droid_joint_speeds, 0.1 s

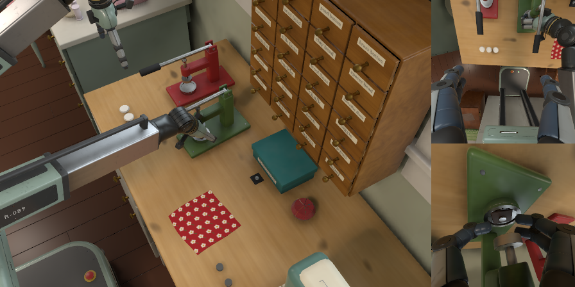R joints -15 74 249 19 -47 -110, 766 82 41, 39 35 -85, -46 88 15, 35, tips 0 -27 129, 12 26 130, -12 25 130. L joints 4 111 155 0 -111 86, 587 207 395, 0 0 -100, 0 -100 0, 126, tips 0 75 145, 12 -74 147, -12 -74 147. Torso joints 686. Camera 424 -775 1204, 25 54 -80, 88 -47 -5

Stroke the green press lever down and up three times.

[0.00, 0.02, -0.003, -0.01, -0.02, 0.01, 0.72, 0.000, 0.000, 0.000, 0.000, 0.000, 0.000, 0.000, 0.000, 0.000, 0.00, 0.00, 0.000, 0.00, 0.00, 0.00, 0.00, 0.000, 0.000, 0.000, 0.000, 0.000, 0.000, 0.000, 0.000, 0.000, 0.000]
